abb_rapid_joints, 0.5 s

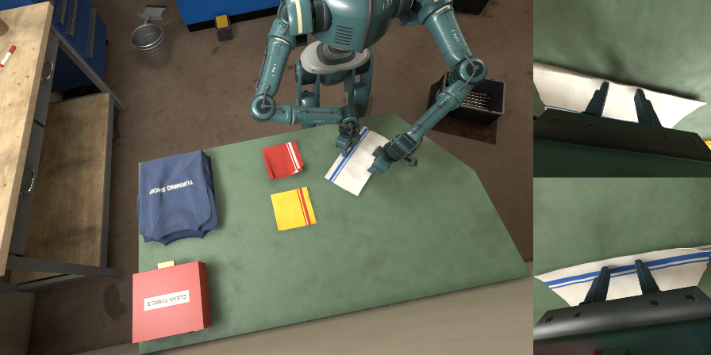R joints 64 32 -93 111 56 -73 38, 388 -58 821, 14 14 -98, -70 72 0, 43. L joints 74 15 -97 71 90 -73 -80, 477 23 822, -14 -13 -98, 70 -72 0, 44. Torso joints 421. Base. Camera 875 -401 1843, -39 -1 -92, 17 98 -8
T_ROB_R: MoveAbsJ [63.9,32.0,-93.3,110.5,55.9,-73.2,38.5], vmax, fine, tool0;
T_ROB_R: g_MoveTo 43.3;
T_ROB_L: MoveAbsJ [73.7,14.8,-96.7,71.4,89.6,-72.8,-79.8], vmax, fine, tool0;
T_ROB_L: g_MoveTo 44.0;
Set_torso [421.2];
Set_base [0.0,0.0,0.0];

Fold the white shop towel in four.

T_ROB_R: MoveAbsJ [63.1,31.8,-93.6,109.5,55.2,-72.3,38.1], vmax, fine, tool0;
T_ROB_L: MoveAbsJ [72.7,14.1,-96.8,70.0,89.1,-72.2,-80.5], vmax, fine, tool0;
Set_base [0.0,-0.1,0.0];
